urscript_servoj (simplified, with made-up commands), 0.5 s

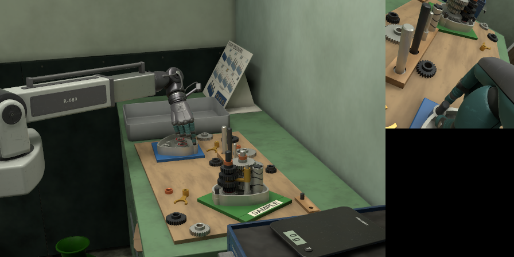R joints -30 87 154 -37 -100 127, 646 199 77, 21 -2 -98, -10 -100 0, 4, tips 15 31 122, 15 65 123, 7 35 81, -8 29 74, -18 31 66. Torso joints 680. Base. Camera 305 -1556 695, 18 93 -31, 98 -20 -4
servoj([-0.5168, 1.5239, 0.154, -0.6371, -1.7436, 2.2169])
rq_move(244)
set_thumb([0.015, 0.031, 0.122])
set_index([0.015, 0.065, 0.123])
set_middle([0.007, 0.035, 0.081])
set_ring([-0.008, 0.029, 0.074])
set_little([-0.018, 0.031, 0.066])
set_torso([0.680])
set_base([0.000, 0.000, 0.0000])

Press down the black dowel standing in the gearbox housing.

servoj([-0.5169, 1.5485, 0.154, -0.6398, -1.7633, 2.2021])
rq_move(243)
set_middle([0.007, 0.036, 0.086])
set_ring([-0.009, 0.031, 0.077])
set_little([-0.018, 0.033, 0.070])
